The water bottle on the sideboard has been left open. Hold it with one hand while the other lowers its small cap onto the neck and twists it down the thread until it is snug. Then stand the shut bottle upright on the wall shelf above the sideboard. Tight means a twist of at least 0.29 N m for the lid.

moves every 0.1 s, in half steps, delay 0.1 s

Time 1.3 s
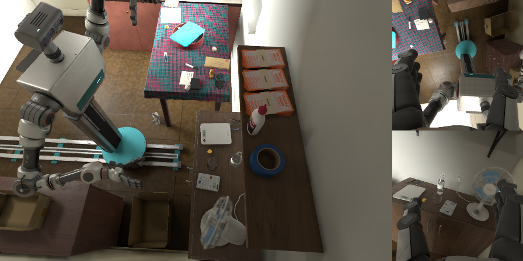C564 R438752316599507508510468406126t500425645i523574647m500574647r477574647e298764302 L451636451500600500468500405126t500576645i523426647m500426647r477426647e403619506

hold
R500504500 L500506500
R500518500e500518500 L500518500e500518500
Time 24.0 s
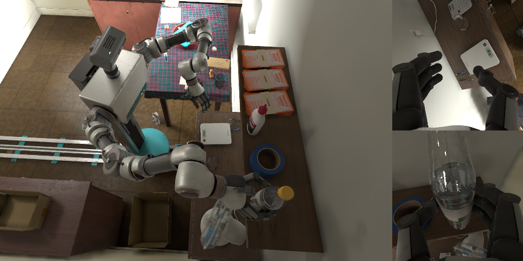C564 R557653269591538484483501402051t500462645i523531646m500531646r477531646e440683306 L515745405534583455436555554055t500537644i523465647m500465647r477465646e515705512

hold
R498500499500502500500
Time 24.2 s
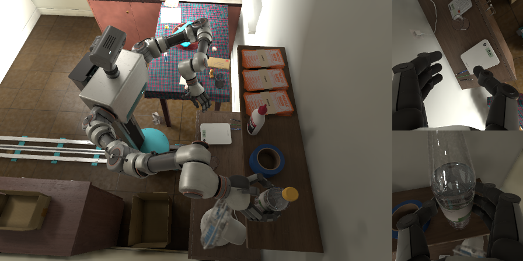C564 R558653269591537483482501402051t500462645i523531646m500531646r477531646e442683307 L514745405534583455436555554055t500537644i523465647m500465647r477465646e515705512

hold
hold
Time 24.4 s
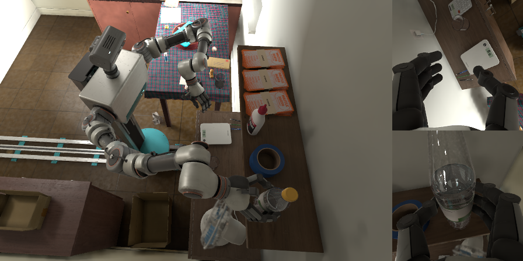C564 R558654268591537483481501402051t500462645i523531646m500531646r477531646e442683307 L514745405534583455436555554055t500537644i523465647m500465647r477465646e515705512

R499498502
hold
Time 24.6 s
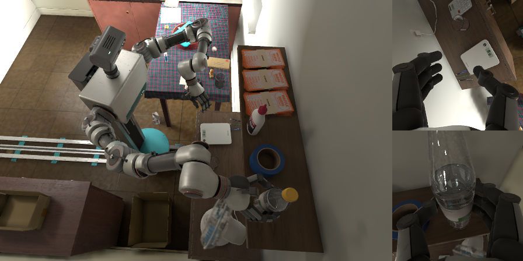C564 R558654269591537483481501402051t500462645i523531646m500531646r477531646e442683307 L514745405534583455436555554055t500537644i523465647m500465647r477465646e515705512

R496496500
hold
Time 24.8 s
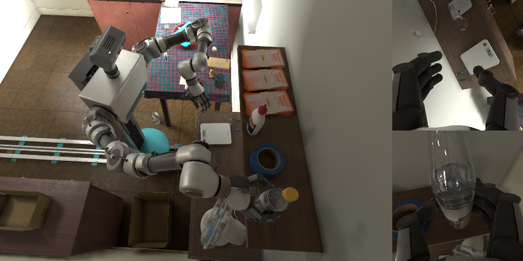C564 R558654269591537483481501402051t500462645i523531646m500531646r477531646e442683307 L514745405534583455436555554055t500537644i523465647m500465647r477465646e515705512

hold
Rt500521495i500490499
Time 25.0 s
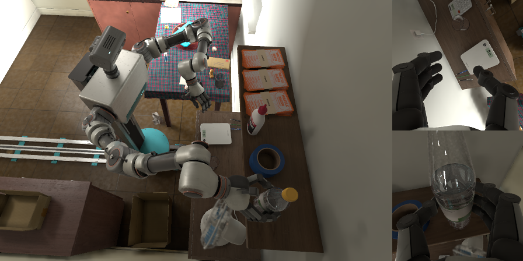C564 R558654269591537483481501402051t500462645i523531646m500531646r477531646e441683307 L514745405534583455436555554055t500537644i523465647m500465647r477465646e515705512

hold
hold
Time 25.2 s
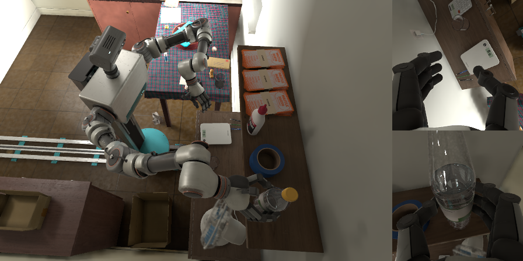C564 R558654269591537483481501402051t500462645i523531646m500531646r477531646e441683307 L514745405534583455436555554055t500537644i523465647m500465647r477465646e515705512

R511508500
R523518500
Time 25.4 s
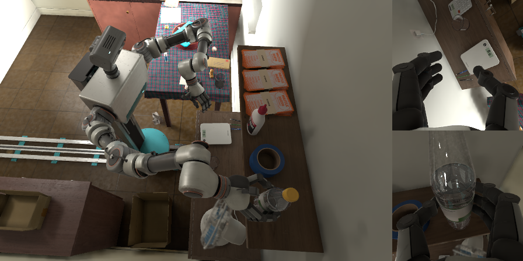C564 R558654269591537483481501402051t500463645i523532647m500532647r477531646e441683307 L514745405534583455436555554055t500537644i523465647m500465647r477465646e515705512

R532526501
R532528501
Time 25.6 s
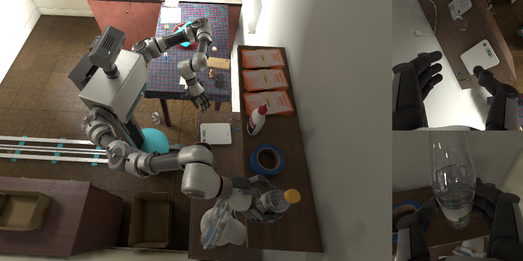C564 R560656268591538483481501402051t500463645i523532647m500532647r477531646e444683309 L514745405534583455436555554055t500537644i523465647m500465647r477465646e515705512

R521528502
R506524500
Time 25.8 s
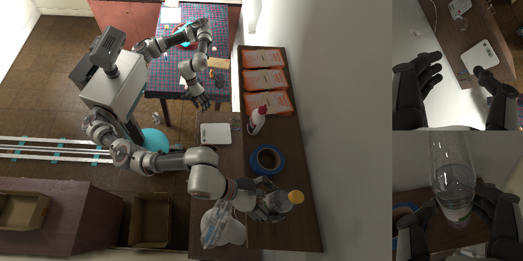C564 R564659268591538483481501402051t500463645i523532647m500532647r477531646e447684311 L515745405534583455436555554055t500537644i523465647m500465647r477465646e515705512

R496518499
R496514499
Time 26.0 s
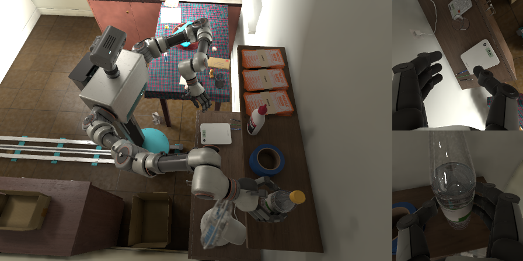C564 R566663268591537483481501402051t500463645i523532647m500532647r477531646e446688308 L515745405534583455436555554055t500537644i523465647m500465647r477465646e515705512

hold
hold
